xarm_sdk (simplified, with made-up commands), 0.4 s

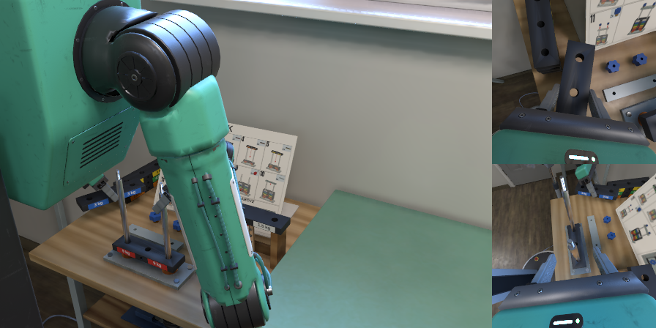R 396 30 237, 1 65 -76, 100 -1 1, 74. L 535 360 85, 44 -22 -87, -45 -89 -1, 56. Base. Camera -443 -647 920, 77 42 -48, 48 -88 -1
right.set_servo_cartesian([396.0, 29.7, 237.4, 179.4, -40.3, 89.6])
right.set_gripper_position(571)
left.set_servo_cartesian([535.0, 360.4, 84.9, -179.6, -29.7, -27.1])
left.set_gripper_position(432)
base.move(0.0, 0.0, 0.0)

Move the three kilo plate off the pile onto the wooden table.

right.set_servo_cartesian([396.2, 29.7, 237.3, 179.4, -40.4, 89.6])
left.set_servo_cartesian([504.0, 366.4, 39.2, -180.0, -29.8, -30.1])
left.set_gripper_position(353)
base.move(0.0, 0.1, 0.0)
